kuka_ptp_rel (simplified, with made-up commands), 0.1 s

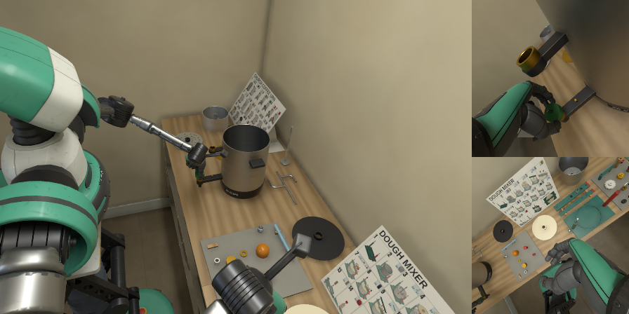R joints -16 76 41 117 -82 92 -87, 377 -339 467, 5 79 -61, 48 -56 -68, 30, tips 15 24 125, 24 69 125, 6 69 125, -10 40 66, -22 39 60. L joints 36 53 -63 98 27 -98 126, 417 354 119, 0 1 -100, -11 -99 -1, 36, tips 16 -20 124, 24 -71 125, 6 -70 126, -10 -40 66, -21 -40 59. Torso joints 415. Base. Camera 215 -615 1034, 27 72 -64, 95 -30 6

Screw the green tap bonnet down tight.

R: PTP_REL {A1 0.01, A2 0.08, A3 -0.04, A4 0.04, A5 0.02, A6 -0.06, A7 0.08}
R: GRIP(29.6)
L: PTP_REL {A1 -0.54, A2 2.82, A3 -1.10, A4 2.53, A5 -1.67, A6 5.10, A7 -4.90}
L: GRIP(18.4)
L: SET_thumb({thumb_x 0.1, thumb_y -1.8, thumb_z -0.2})
L: SET_index({index_x -0.2, index_y 1.4, index_z -0.1})
L: SET_middle({middle_x 0.0, middle_y 1.6, middle_z -0.3})
L: SET_ring({ring_x 0.0, ring_y 0.0, ring_z -1.0})
L: SET_little({little_x 0.0, little_y 0.0, little_z -1.0})
